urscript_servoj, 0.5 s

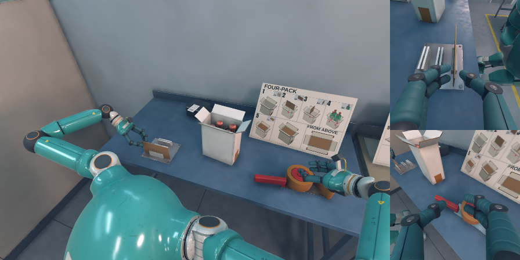R joints 89 130 -61 96 -9 65 -164, 473 -414 1045, 48 70 -53, 83 -56 0, 32, tips 0 -25 145, 12 24 146, -12 24 146. L joints 126 137 -95 128 -31 68 -162, 339 307 932, 14 -74 -65, -98 -20 1, 15, tips 0 17 146, 12 -16 146, -12 -16 147. Torso joints 322. Base. Camera -103 -364 1624, 61 46 -64, 56 -83 -5
servoj([1.5460, 2.2677, -1.0570, 1.6786, -0.1620, 1.1379, -2.8562]) # right
rq_move(190) # right
set_thumb([0.000, -0.025, 0.145]) # right
set_index([0.012, 0.024, 0.146]) # right
set_middle([-0.012, 0.024, 0.146]) # right
servoj([2.2011, 2.3960, -1.6511, 2.2297, -0.5484, 1.1865, -2.8245]) # left
rq_move(224) # left
set_thumb([0.000, 0.017, 0.146]) # left
set_index([0.012, -0.016, 0.146]) # left
set_middle([-0.012, -0.016, 0.147]) # left
set_torso([0.322])
set_base([0.000, 0.000, 0.0000])

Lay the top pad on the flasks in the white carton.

rq_move(189) # right
set_middle([-0.012, 0.024, 0.147]) # right
servoj([2.1982, 2.3874, -1.6576, 2.2347, -0.5512, 1.1759, -2.8304]) # left
rq_move(227) # left
set_thumb([0.000, 0.014, 0.146]) # left
set_index([0.012, -0.014, 0.147]) # left
set_middle([-0.012, -0.013, 0.147]) # left
set_base([0.000, 0.000, 0.0001])
